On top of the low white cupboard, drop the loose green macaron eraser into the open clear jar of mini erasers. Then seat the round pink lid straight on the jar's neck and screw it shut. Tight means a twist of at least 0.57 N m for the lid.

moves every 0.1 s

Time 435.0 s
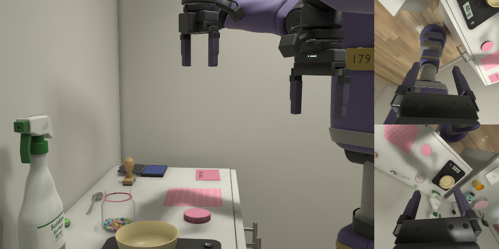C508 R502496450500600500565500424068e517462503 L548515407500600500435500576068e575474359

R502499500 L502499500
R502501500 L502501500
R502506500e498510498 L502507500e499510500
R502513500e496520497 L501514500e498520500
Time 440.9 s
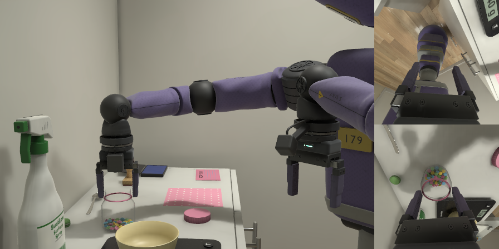C508 R459566457501600500600499506058e507514488 L548550407500600500435500576068e571514358

hold
R502498500500500501494
hold
R502499500500500500494
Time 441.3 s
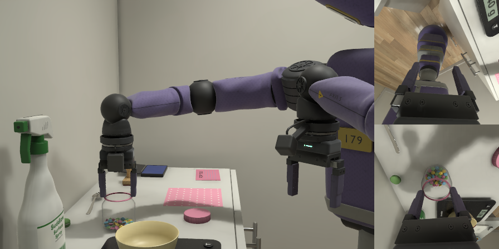C508 R459566457500600500600500506054e507514488 L548550407500600500435500576068e571514358

hold
hold
hold
R509493498
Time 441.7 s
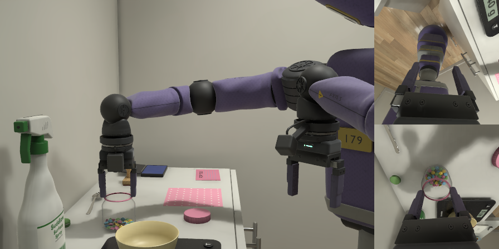C508 R460565457500600500600500506053e507514488 L548550407500600500435500576068e571514358

R517488496
R530491493
R542496489
R548498488
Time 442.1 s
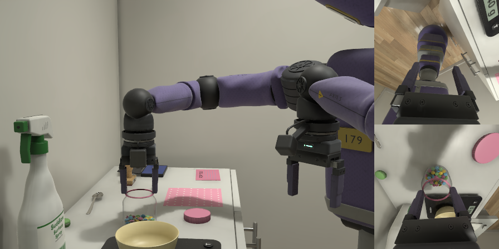C508 R474562453499600500600501506053e510511495 L548550407500600500435500576068e571514358

R549499488
R549499487
R549499487
R546500489
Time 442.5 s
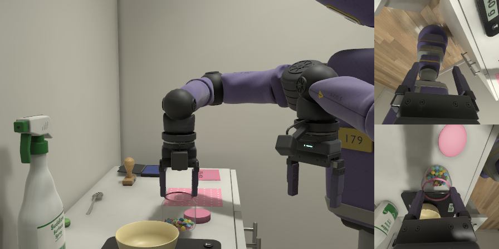C508 R495562448500600500600500506053e514509500 L548550407501600500435500576068e571514358

R541501490
R526505494
R511509497
R503507499
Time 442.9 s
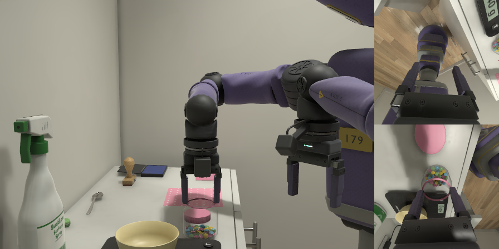C508 R503565446500600500600500506053e514510500 L548550407500600500435500576068e571514358

hold
hold
R502499500
hold
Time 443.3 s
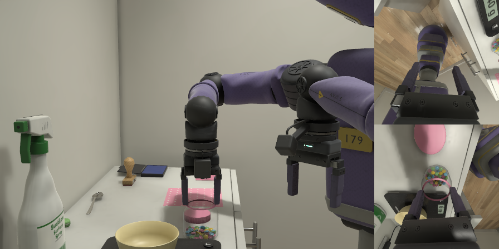C508 R503566446500600500600500506053e514510500 L548550407500600500435500576068e571514358

hold
R501499500500500500515
hold
hold
hold
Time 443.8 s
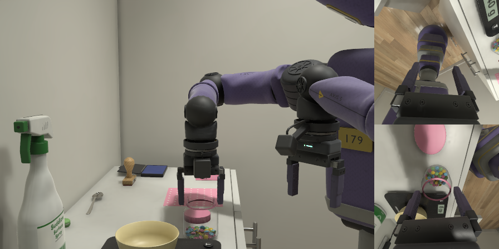C508 R503566446500600500600500506068e514510500 L548550407500600500435500576068e571514358

R502496500
R502486500
R496480501501498502494
R481480503504491505500
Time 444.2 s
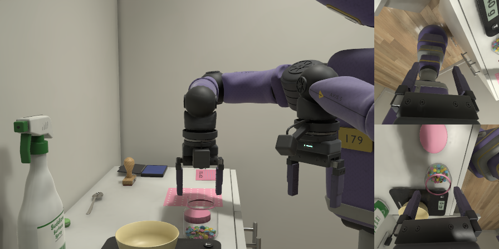C508 R502561446499600501600501507068e514509501 L548550407500600500435500576068e571514358

R465485505507484509500
R450492508509478513494
R442497509511475515500
R445498508511476515494e492504488
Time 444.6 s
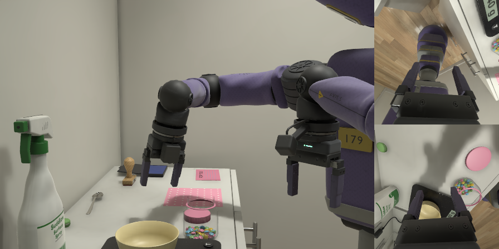C508 R479557449478597511589515542050e511511497 L548550407500600500435500576068e571514358

R452499507511479513500e493503489
R459501507511482511500e493504488
R461507507513483510500e493506487
R455517507516480511500
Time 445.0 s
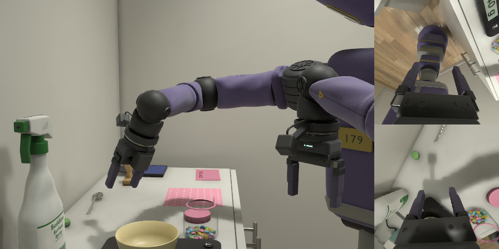C508 R459559452459589519571517568050e508512492 L548550407500600500435500576068e571514358

R449523508520478512500
R449524508521478512497
R455521507519480511497
R467515505514485509500
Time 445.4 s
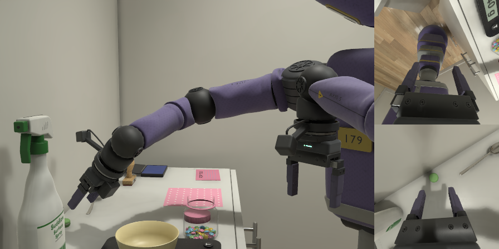C508 R437570455440575528545503589047e505518482 L548550407500600500435500576068e571514358

R481509503509490506500
R493503501504495503500
R499500500501498501500
hold
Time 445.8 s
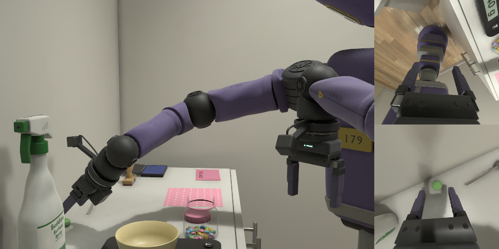C508 R433571456435571528539500592047e505520479 L548550407500600500435500576068e571514358

R502499500
R501501500
R497507502
R494512503
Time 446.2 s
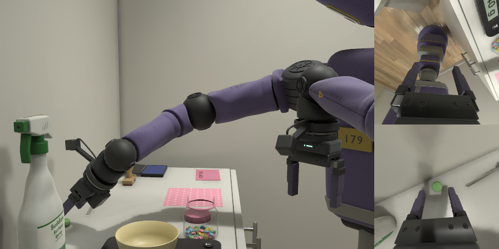C508 R432574456435571528539500592047e504521478 L548550407500600500435500576068e571514358

R493513503
R493513503
R494511503
R496508502
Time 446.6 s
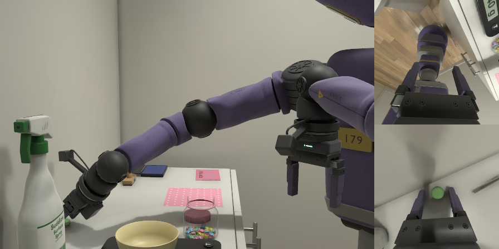C508 R428580458435571528539500592047e504525472 L548550407500600500435500576068e571514358

R500503501
hold
R503498501
hold
R502498500500500501496
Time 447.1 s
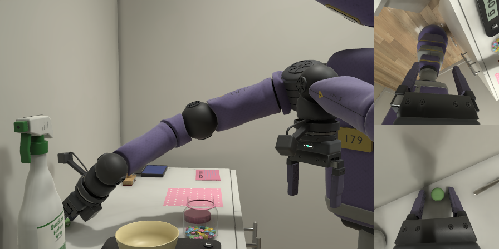C508 R427581458435571528539500592047e504525471 L548550407500600500435500576068e571514358

hold
R503498500500500500500
R503498500500500500496
R503498500500500500496
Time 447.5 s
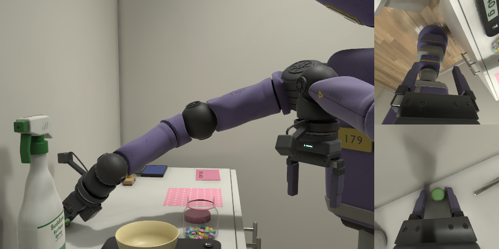C508 R427581458435571528539500592041e504525471 L548550407500600500435500576068e571514358

R503499500500500500496
R503499501500500500496
R503498501500500500496
R503498500500500500496
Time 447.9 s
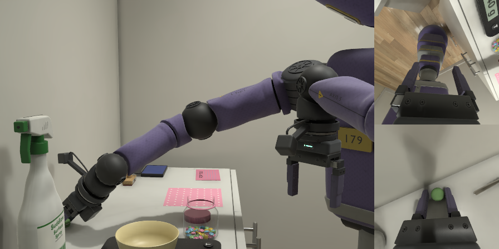C508 R427581458435571528539500592033e504525471 L548550407500600500435500576068e571514358

R503498500500500500496
R502498500500500500496
R502498500500500500496
R503498500500500501496
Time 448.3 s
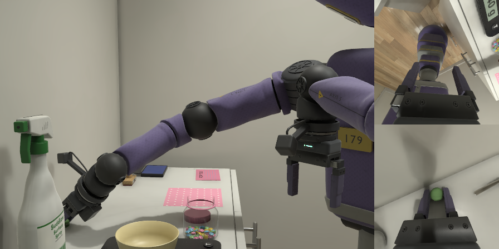C508 R427581458435571528539500592026e504525470 L548550407500600500435500576068e571514358

hold
R503499500500500500496
R503499500500500500505
hold
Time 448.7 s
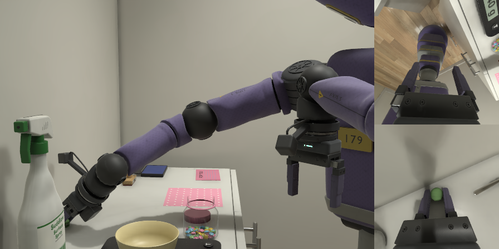C508 R427581458435570528539500592025e504525471 L548550407500600500435500576068e571514358

hold
R505488499
R510478498500499499500
R522472496502493493500
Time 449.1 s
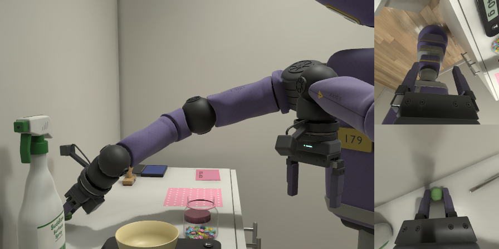C508 R430575457435572526537499593025e504523475 L548550407500600500435500576068e571514358

R537469493505487487500
R549470492507481482500
R557473491508477477500
R558475491508476476500
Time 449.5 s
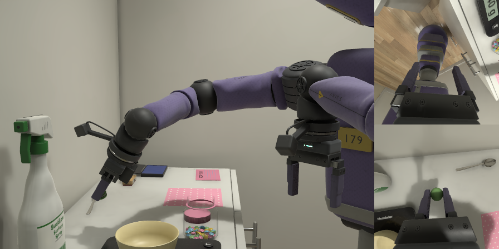C508 R452562453451585518505482598025e507514489 L548550407500600500435500576068e571514358

R554478491507477478500
R546487493505481482500
R541495494502483485500
R547499492500480484500
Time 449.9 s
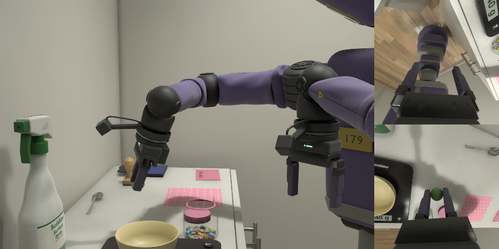C508 R472558450470595511471480593025e510510495 L548550407501600500435500576068e571514358

R557500490499475482500
R562500490498473481500
R560500490497474482500
R547500492498479486500
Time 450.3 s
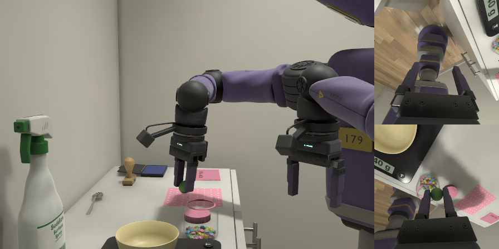C508 R497558446492600501434494575025e514508500 L548550407500600500435500576068e571514358

R533500495499486490500
R518500498499493494500
hold
hold
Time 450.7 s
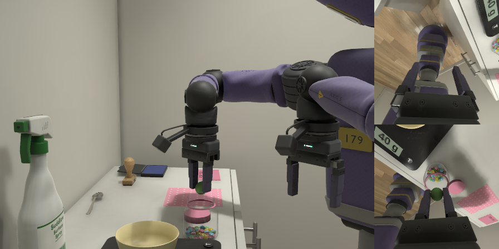C508 R503558446500600500427500568025e514508501 L548550407500600500435500576068e571514358

hold
R505499498
R507499497500500500519
R505499499
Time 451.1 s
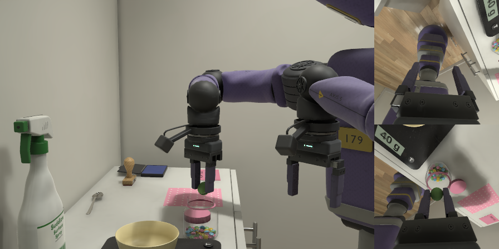C508 R504558445500600500427500568025e514508500 L548550407500600500435500576068e571514358

R503499500
hold
R502499501
R501495506500499500500
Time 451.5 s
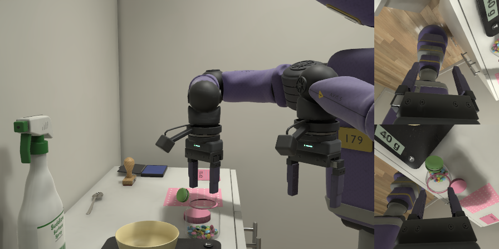C508 R505558446500600500427500568044e514508500 L548550407500600500435500576068e571514358

R500491515500498500524
R498493533500496500500
R496501548500495500500e535487531
R497519545500494500500e532493525
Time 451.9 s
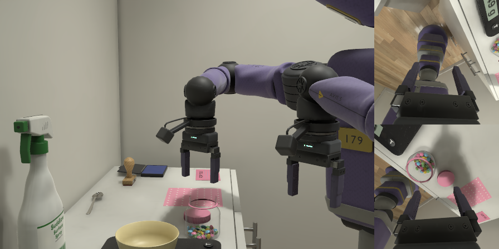C508 R503558461500600499423500564068e525503511 L548550408500600500435500576068e571514358

R498534533500493500500
R498534519501494500500
R500525508501497500500
R502512502
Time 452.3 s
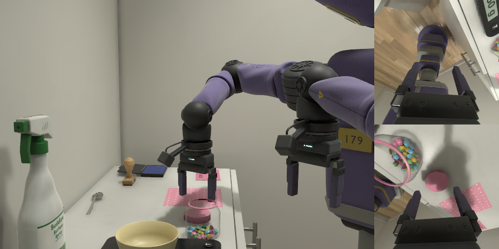C508 R502571468501600500418500558068e529503513 L548550407500600500435500576068e571515358

R502503501
hold
hold
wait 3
R501506500
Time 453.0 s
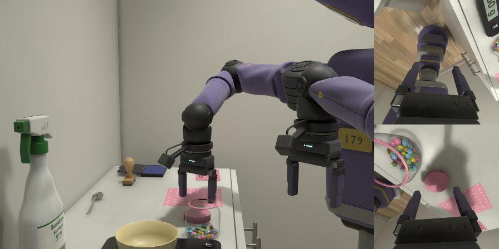C508 R502571469500600500419500558068e529503513 L548550407500600500435500576068e571514358

R501514500
R501517500
R501516500
R502514500
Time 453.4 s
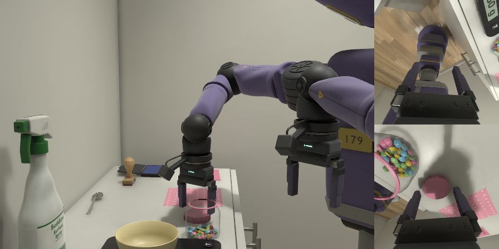C508 R502578469500600500418500558068e526504512 L548550407500600500435500576068e571514358

R502512500
R502507500
hold
R501499500
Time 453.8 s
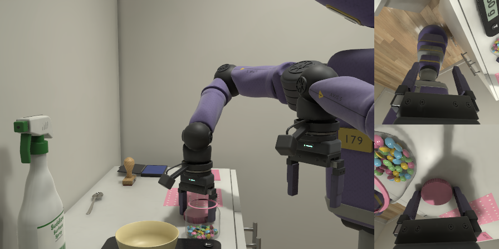C508 R502582469500600500419500558068e525505511 L548550407500600500435500576068e571514358

hold
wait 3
R500499500
hold
hold
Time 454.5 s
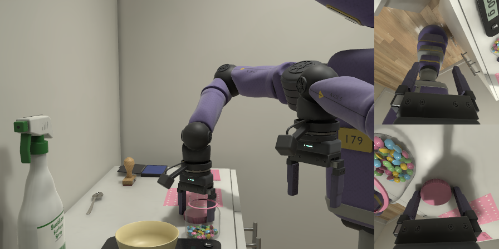C508 R502582469500600500419500558068e525505511 L548550407500600500435500576068e571514358

hold
R502499500500500500460
R502499500500500500460
R501499500500500500460
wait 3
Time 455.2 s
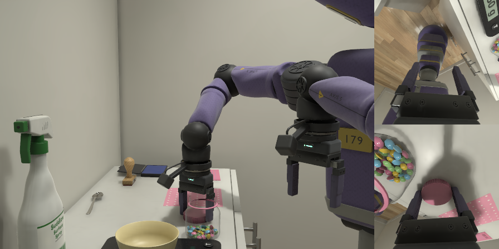C508 R501582469500600500419500558060e525505511 L548550407500600500435500576068e571514358

R502499499500500500460
R502499500500500500490
R501499500500500500490
R501499500500500501490
hold
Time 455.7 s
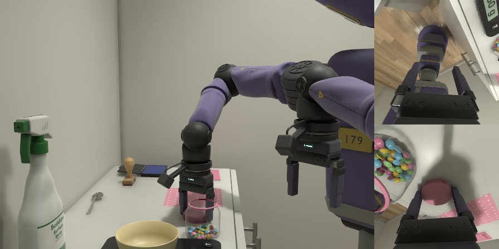C508 R501582469500600500418500558060e525505511 L548550407500600500435500576068e571514358

hold
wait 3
R502500500500500500510
hold
hold
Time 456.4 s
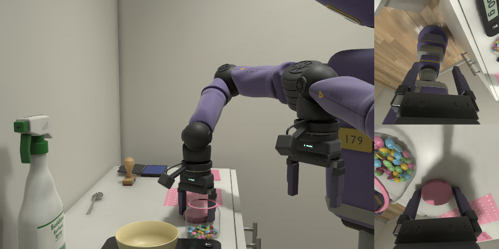C508 R502582469500600500419500558068e525505511 L548550407500600500435500576068e571514358

R501499500
R501493500
R501483500
R501473498499510499500
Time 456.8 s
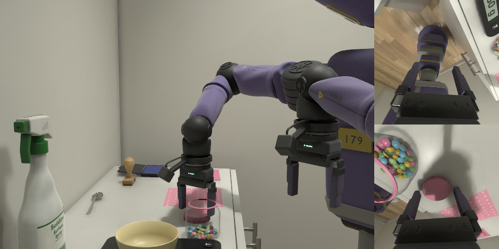C508 R501577469500600500420500560068e526504512 L548550407500600500435500576068e571514358

R499466495497527499500
R497466492495539499500
R496469491495543498500e505502504
R495474488495545497480
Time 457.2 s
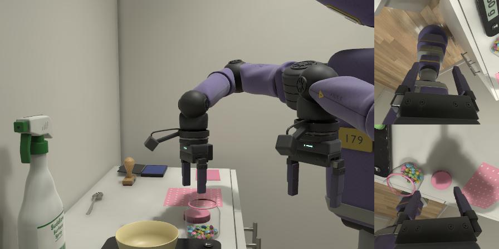C508 R500563465500600492466507594068e530502514 L548550407500600500435500576068e571514358

R492481484495546496500
R489488479495545495500
R487493475494545494500
R486496473494545493500
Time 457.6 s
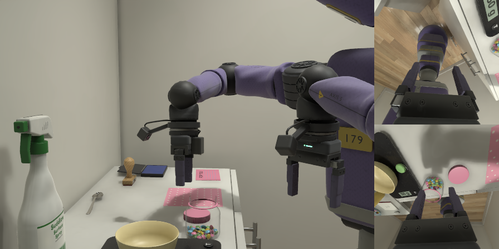C508 R495558457501599485527514595048e525504511 L548550407500600500435500576068e571514358

R485499473495545493500
R484501473495545493500
R484503472494545492500
R485506474494544491500
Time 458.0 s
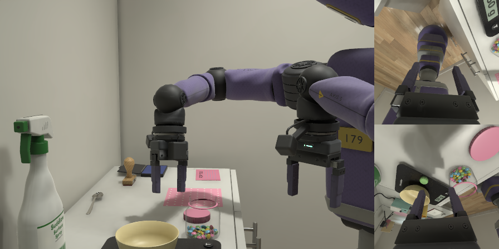C508 R486560443500597476587512547048e517507503 L548550407500600500435500576068e571514358

R486509474494544491500
R488510477495539491500
R491509483495532492500
R494505489497521495500
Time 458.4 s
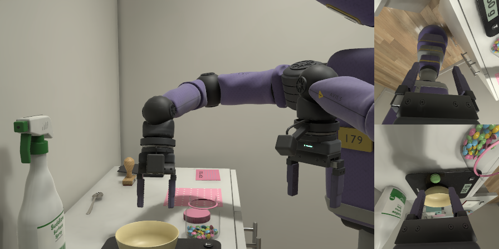C508 R481564434497595470600501494048e511510497 L548550407500600500435500576068e571514358

hold
hold
hold
hold
R502500500
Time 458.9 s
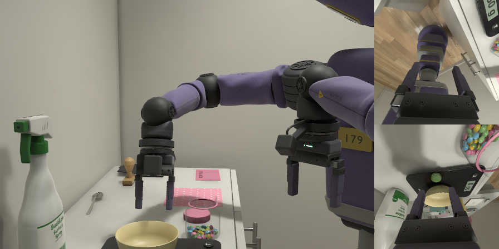C508 R480564433497595469600500491048e511510496 L548550407500600500435500576068e571514358

hold
hold
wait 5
R502507499500501500500
R502516497
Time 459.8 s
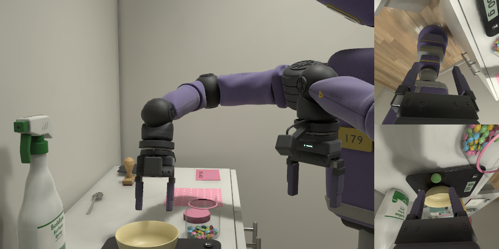C508 R480566433497595469600500490048e511511496 L548550407500600500435500576068e571514358

R501519496
R501519496
R501516496499501501500
R502513497e496502493
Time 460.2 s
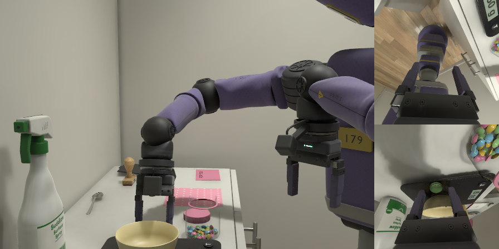C508 R480574431497595469599500490048e509514493 L548550407500600500435500576068e571514358

R502507498500500500500
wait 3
R502499500500500500496
hold
R501499500
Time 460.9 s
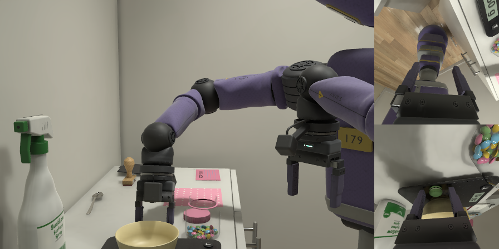C508 R480576431497595469599500490048e509514492 L548550407500600500435500576068e571514358

hold
hold
hold
R502499500500500500496
